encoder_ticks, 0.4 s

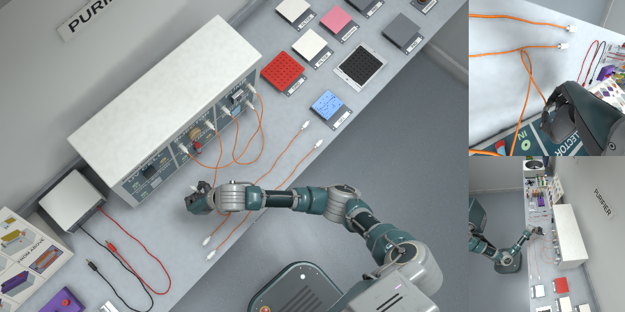R joints 35 14 -49 94 27 -71 -90, 590 49 72, 82 -11 -56, -31 74 -59, 2, tips 18 34 107, 18 58 109, 6 45 62, -10 43 56, -22 42 51. Torso joints 795. Base. Camera 292 161 1483, 20 -19 -96, -66 -76 1
2444,2202,1493,3114,2353,1239,1028,2,18,34,107,18,58,109,6,45,62,-10,43,56,-22,42,51,795,0,0,2048

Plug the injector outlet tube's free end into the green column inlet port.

2490,2153,1440,2998,2122,1193,1141,0,22,59,90,24,33,88,6,45,62,-11,43,56,-22,42,51,795,0,0,2048
